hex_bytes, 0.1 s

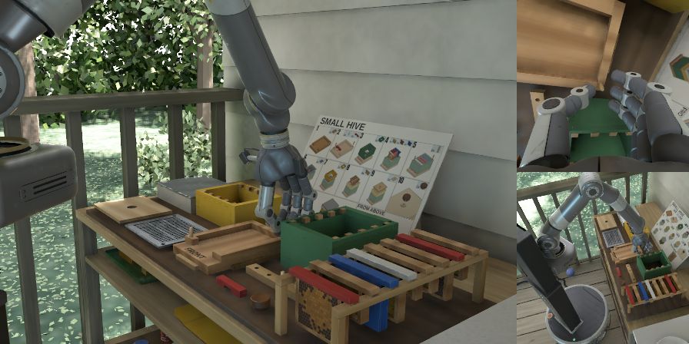R 59 364 1098, 13 98 12, 68 -18 72, 25, tips 0 -25 176, 30 22 178, 0 23 178, -30 23 178. Base. Camera 445, 0 23 97, 100 0 0

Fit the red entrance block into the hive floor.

7F37FD72C800800800D3E800800800800800800800800800800800800800800800
